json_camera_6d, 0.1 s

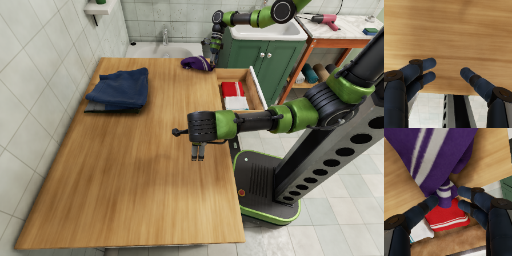R 128 -394 1194, -3 62 78, 30 -74 60, 28, tips 0 -23 145, 12 22 146, -12 22 146. L 18 81 718, -3 62 78, -1 -78 62, 36, tips 0 27 146, 12 -26 147, -12 -26 147. Base. Camera 1564, 3 -62 -78
{"right": {"position": [0.128, -0.394, 1.194], "rotation": [-0.952, -0.255, 0.167, 0.304, -0.739, 0.601], "gripper": 0.028, "thumb": [0.000, -0.023, 0.145], "index": [0.012, 0.022, 0.146], "middle": [-0.012, 0.022, 0.146]}, "left": {"position": [0.018, 0.081, 0.718], "rotation": [-0.999, -0.014, -0.032, -0.009, -0.782, 0.624], "gripper": 0.036, "thumb": [0.000, 0.027, 0.146], "index": [0.012, -0.026, 0.147], "middle": [-0.012, -0.026, 0.147]}, "base": [0.000, 0.000, 0.000]}

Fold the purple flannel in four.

{"right": {"position": [0.129, -0.388, 1.204], "rotation": [-0.949, -0.262, 0.174, 0.313, -0.737, 0.599], "gripper": 0.028, "thumb": [0.000, -0.023, 0.145], "index": [0.012, 0.022, 0.146], "middle": [-0.012, 0.022, 0.146]}, "left": {"position": [0.018, 0.081, 0.718], "rotation": [-0.999, -0.014, -0.031, -0.009, -0.782, 0.623], "gripper": 0.036, "thumb": [0.000, 0.028, 0.146], "index": [0.012, -0.026, 0.147], "middle": [-0.012, -0.026, 0.147]}, "base": [0.000, 0.000, 0.000]}
